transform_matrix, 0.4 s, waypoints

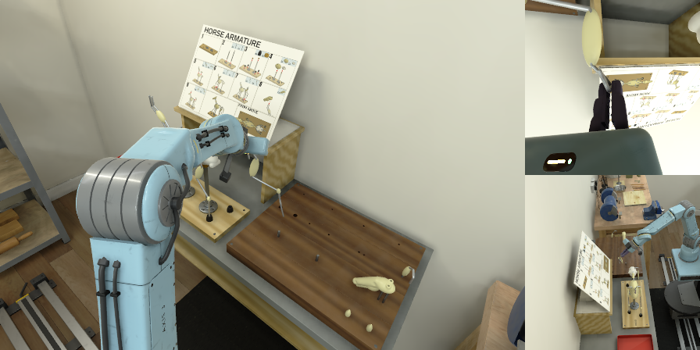R 616 301 249, 75 23 -62, -37 92 -11, 4. Base. Camera 65 -161 714, 64 47 -61, 62 -78 6
matrix: -0.544 -0.375 0.750 0.616 -0.312 0.921 0.233 0.301 -0.779 -0.107 -0.618 0.249; gripper: 0.004
base: 0.000 0.000 0.000

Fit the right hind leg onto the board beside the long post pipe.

matrix: -0.508 -0.054 0.860 0.607 0.150 0.977 0.150 0.392 -0.848 0.205 -0.488 0.285; gripper: 0.000
